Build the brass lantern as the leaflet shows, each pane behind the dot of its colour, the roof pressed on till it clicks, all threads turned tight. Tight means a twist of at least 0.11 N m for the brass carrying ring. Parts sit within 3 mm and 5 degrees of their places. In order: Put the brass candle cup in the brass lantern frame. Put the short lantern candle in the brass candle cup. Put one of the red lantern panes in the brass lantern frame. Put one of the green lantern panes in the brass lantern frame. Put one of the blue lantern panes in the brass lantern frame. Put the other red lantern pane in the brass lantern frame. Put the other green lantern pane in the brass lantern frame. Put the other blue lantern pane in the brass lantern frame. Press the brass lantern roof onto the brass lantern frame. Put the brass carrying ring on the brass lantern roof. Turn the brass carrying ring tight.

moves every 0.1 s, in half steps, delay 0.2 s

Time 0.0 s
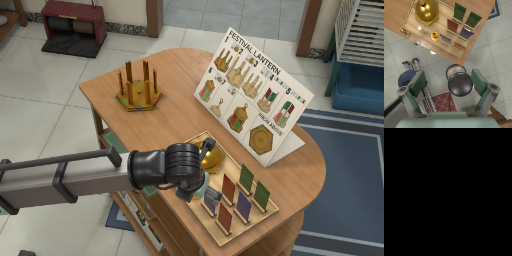C549 R509733401516593532589500455096e476688385

hold
R499506507497494497500
R498516519492484494500
R497534539483468489500
R496552559474452484500
R494564575467438481500
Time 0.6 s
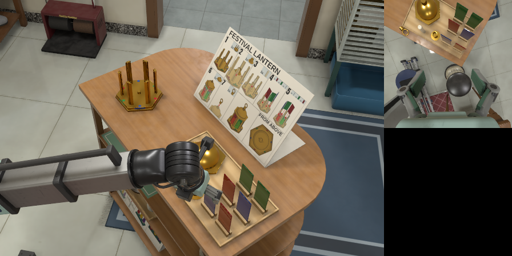C549 R509734403516594530591497460096e476689387

R494572585462428480460
R494574587461424482460
R493576589461422484460
R493576589460422486500
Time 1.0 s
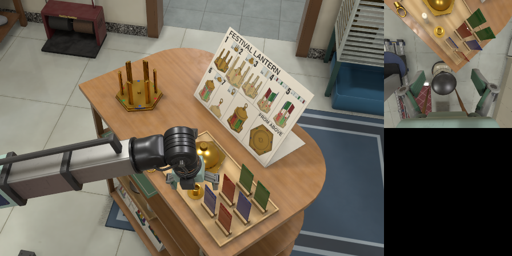C549 R508745415518597519598483495096e474696401

R493578589459422490500
R494576590459422493500
R494576590460420496462
R494580587460422499500
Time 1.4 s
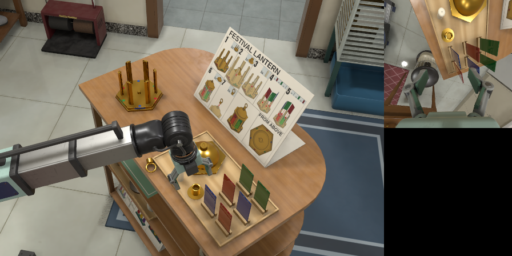C549 R507758429520598505589480541075e472706420

R496586584460426501500
R500584567468440502500
R505574542478460502500
R505552519489478501500
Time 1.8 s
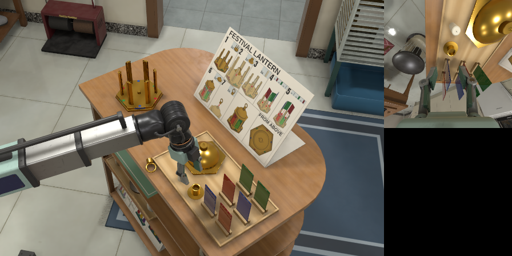C549 R506771443521597491562493578048e470718439

R502530507
hold
hold
R500502500
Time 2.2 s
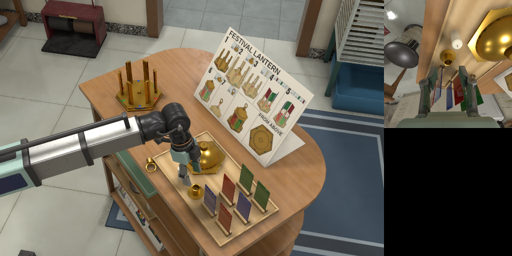C549 R507779447522597487551500586048e470726447

hold
R501504498
R504516498
R508534496
R511554493
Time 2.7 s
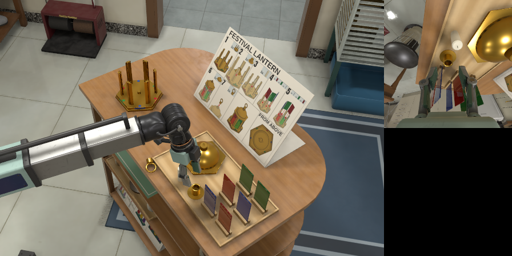C549 R507780447522597487551500586048e470727447

R515564491498500499500
R513558493
R511546493500500500474
R507528495500500500500
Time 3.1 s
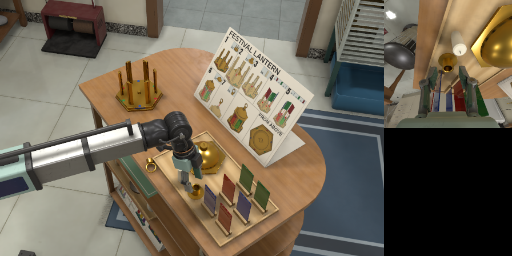C549 R508788446522597487551500586048e472733446

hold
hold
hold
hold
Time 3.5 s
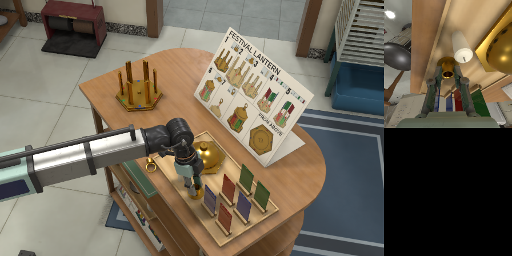C549 R509793445522597487551500586027e473738445

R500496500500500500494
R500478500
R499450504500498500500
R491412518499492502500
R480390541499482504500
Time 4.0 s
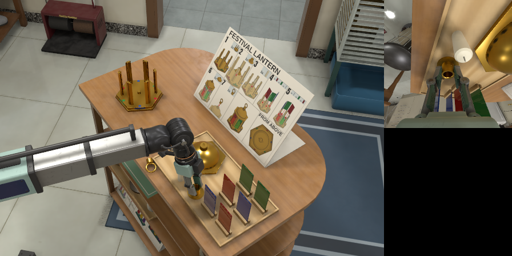C549 R509792445522597487551500586026e473738445

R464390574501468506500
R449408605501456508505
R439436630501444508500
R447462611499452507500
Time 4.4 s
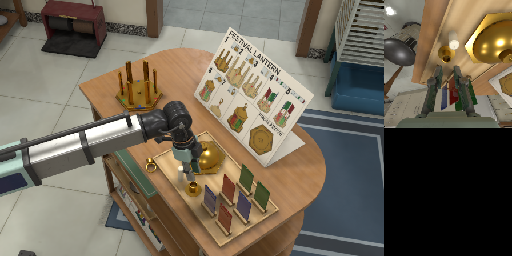C549 R507776451522597488544501590020e471724449

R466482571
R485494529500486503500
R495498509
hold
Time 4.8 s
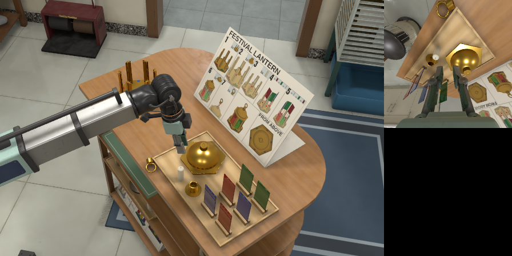C549 R498768468521598494519502598022e464717462

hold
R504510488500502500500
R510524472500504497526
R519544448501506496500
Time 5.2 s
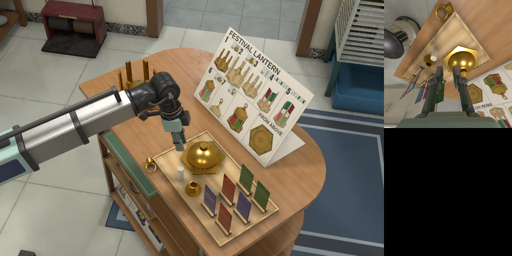C549 R498768470520598494517502599022e464716462

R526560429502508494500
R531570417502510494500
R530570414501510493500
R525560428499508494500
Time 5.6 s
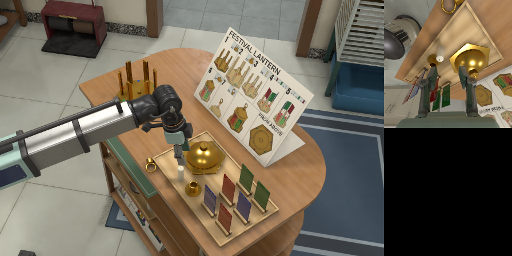C549 R501775461522597494520501598048e465722457

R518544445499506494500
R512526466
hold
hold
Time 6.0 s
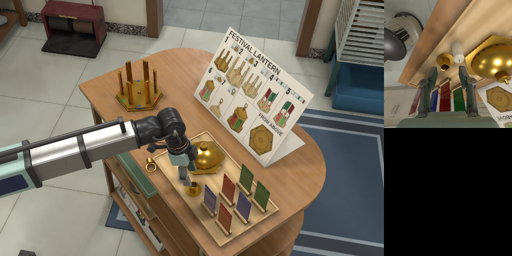C549 R505784450525597493525500597048e467731446

hold
hold
R503510500
R504520498
R508530496502502501500
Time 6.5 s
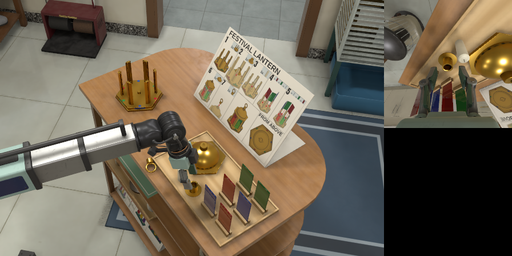C549 R505785449525597493525500597048e467732445

R508534496
R508532496
R507528498500500500474
hold
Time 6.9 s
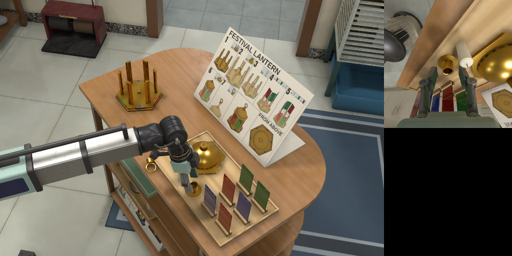C549 R507790448525597494526500597048e469735444

R503510500
hold
R500498500
R500480500
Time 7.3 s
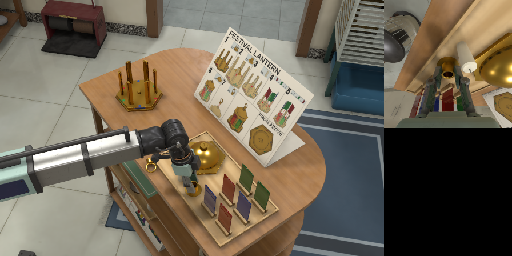C549 R507793448525597494526500597028e469738444

R500452500500500500492
R499408504500498500500
R493376515500494500500
R481366543500484503500
R463376575499474504500
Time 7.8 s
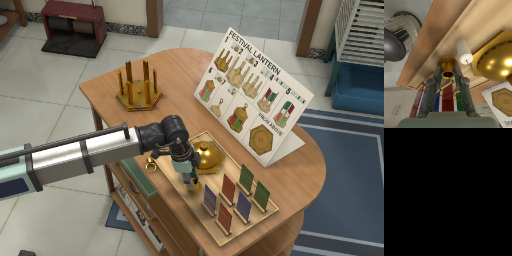C549 R507786448525597494526500597028e469733444

R448408610499462504500
R436438634498454506500
R429462649501450506500
R427476654501448506500
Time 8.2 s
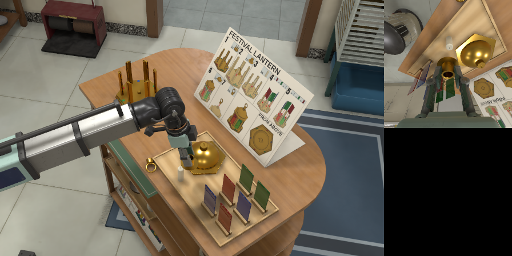C549 R503766458524597496513500599027e466715451

R424480655501446506500
R426482656502444504500
R426482656502444504500
R426482656503446503500
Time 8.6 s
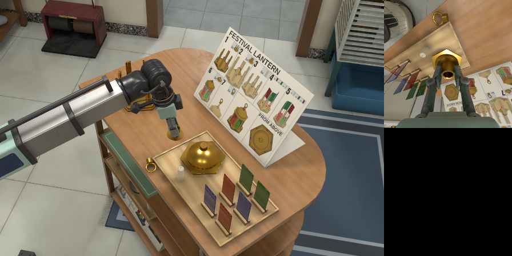C549 R491761482521598502485501599027e457711469

R424482655502446501500
R426482653503446500500
R426482653504444498500
R426480656504444498500
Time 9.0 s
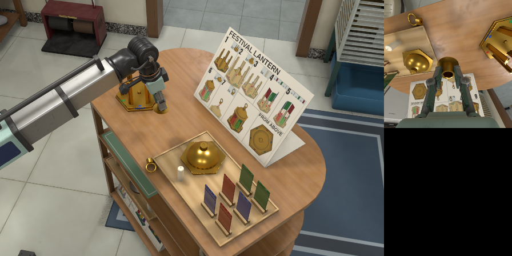C549 R479758508518598509455500589027e449708488

R426480656504446498500
R427484654505446497500
R429496649505448497500
R436514634507454495500
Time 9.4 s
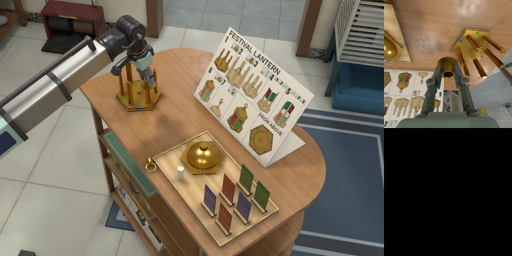C549 R467755533515598516430500571027e441705507

R455534592505468497500
R476548550
R491540518
R497524503500498500500
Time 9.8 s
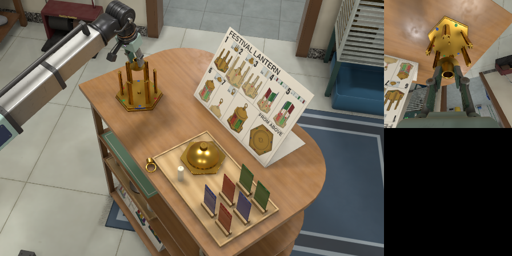C549 R456756555513597522414500551027e433706524

hold
hold
hold
hold
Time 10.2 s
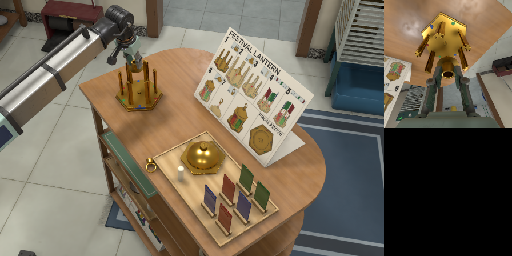C549 R455761557512597523412500548027e432711525

R504514495
R508534491
R507562488499500502500
R507582488
R503596493
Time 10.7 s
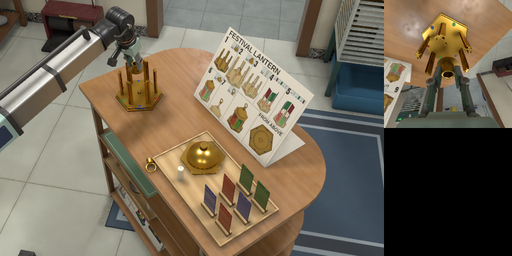C549 R456763556512597522412500548027e433713525

R503598497
R501588498
R500572500
R498552499
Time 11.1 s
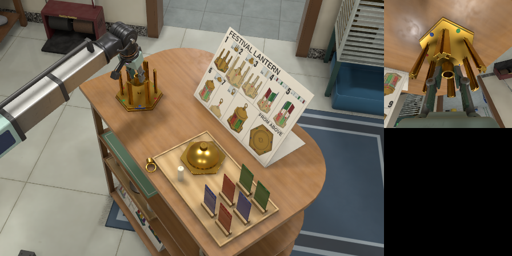C549 R457778555511597522412500548027e434725524

R498536499
R500526500
R500520500
hold
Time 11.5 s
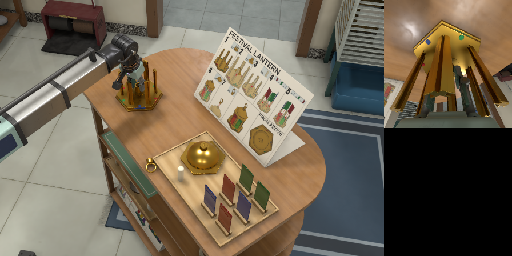C549 R456788555512597522412500548027e434734523

hold
R500502500
hold
hold
R500502500500500500510
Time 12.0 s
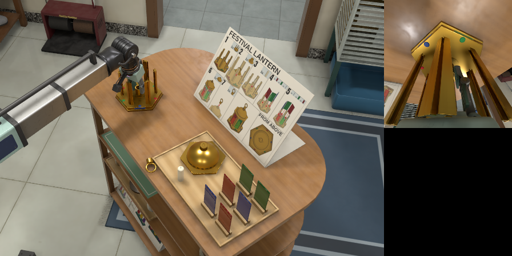C549 R457790555512597522412500548027e434736523

hold
hold
hold
hold
hold
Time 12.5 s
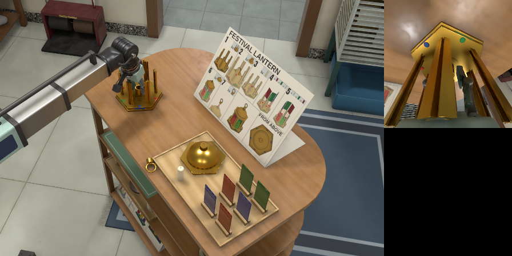C549 R457790555512597522412500548038e434736523

R500478500
R500450500
R500408500
R501374496
R509358476500504500500
R520362449500506500500
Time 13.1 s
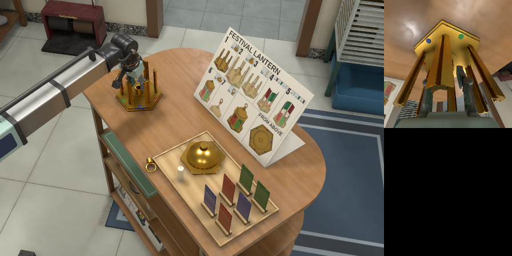C549 R457784555512597522412500548038e434730523

R536402411500512500500
R548450377501516498500
R555492355501520498500
R558518344501522498500
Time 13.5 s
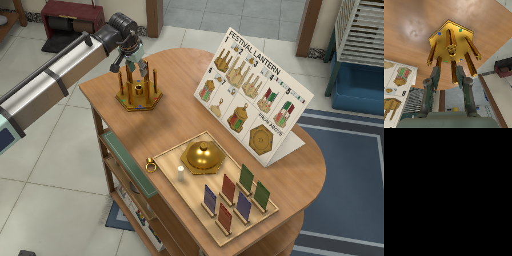C549 R459762548513597522414500551038e436712518

R560528343501522498500
R561532344501522498503
R560534343501522496500
R560534343501522496500
